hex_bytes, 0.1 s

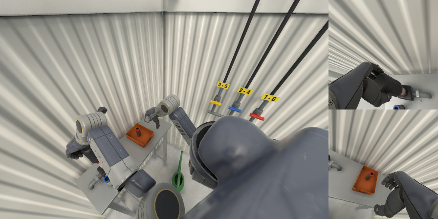R -66 499 422, 0 100 0, -69 0 72, 60, tips 15 9 124, 21 84 125, 4 84 125, -13 84 122, -28 87 109. L -338 472 243, 0 100 0, 100 0 -4, 47, tips 15 -16 124, 21 -79 125, 4 -78 125, -13 -71 121, -28 -74 109. Base. Camera 723, 0 68 74, 100 0 0

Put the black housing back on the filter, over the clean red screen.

8008008008008008005FC8008008008008008008008008008008008008008008007F97F18667FF7FC7ABAAE800800800800800800800800800800800800800800800800800800
